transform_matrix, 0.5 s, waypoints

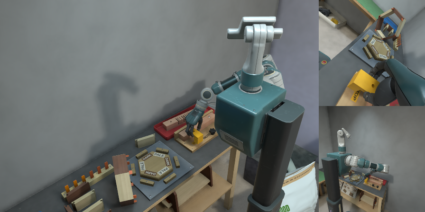R 411 -122 101, 1 0 -100, 2 100 0, 35, tips 15 21 124, 23 72 125, 5 71 125, -10 40 58, -21 40 53. Base. Camera -411 814 1186, 62 -52 -59, -67 -74 -5
matrix: -1.000 0.022 0.008 0.411 0.022 1.000 -0.003 -0.122 -0.008 -0.002 -1.000 0.101; gripper: 0.035; thumb: 0.015 0.021 0.124; index: 0.023 0.072 0.125; middle: 0.005 0.071 0.125; ring: -0.010 0.040 0.058; little: -0.021 0.040 0.053
base: 0.000 0.000 0.000

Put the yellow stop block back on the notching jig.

matrix: -1.000 0.021 0.006 0.474 0.021 1.000 -0.003 -0.136 -0.006 -0.002 -1.000 0.102; gripper: 0.020; thumb: 0.020 0.062 0.107; index: 0.022 0.051 0.119; middle: 0.005 0.051 0.117; ring: -0.010 0.043 0.056; little: -0.021 0.041 0.051
